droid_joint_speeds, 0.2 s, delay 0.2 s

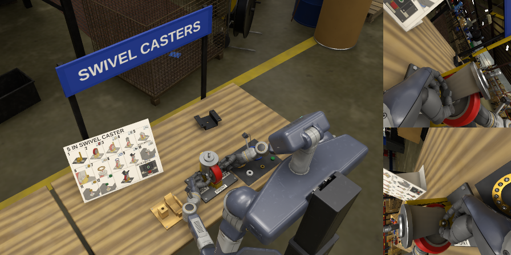R joints 71 53 -116 96 113 -21 56, 448 -43 77, 0 100 -1, 72 0 -69, 9, tips 15 28 124, 16 60 125, 7 43 74, -10 40 65, -21 39 59. L joints 94 24 -113 91 108 -36 11, 449 31 76, 0 -100 0, -96 0 27, 6, tips 17 -31 106, 19 -61 108, 6 -45 63, -10 -43 56, -22 -42 51. Torso joints 572. Base. Camera -301 733 1472, 54 -44 -72, -63 -77 -1

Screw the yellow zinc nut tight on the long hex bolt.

[-0.70, 0.44, 0.27, -0.69, 0.96, -1.47, 1.41, 1.00, -0.003, -0.010, 0.007, -0.002, 0.010, 0.006, 0.000, 0.001, -0.013, 0.000, 0.000, -0.013, 0.003, 0.000, -0.008, 0.00, 0.00, -0.01, 0.00, 0.00, 0.00, 0.00, 1.00, 0.000, 0.000, 0.000, 0.000, 0.000, 0.000, 0.000, 0.000, 0.000, 0.000, 0.000, 0.000, 0.000, 0.000, 0.000, 0.000, 0.000, 0.000, 0.00]
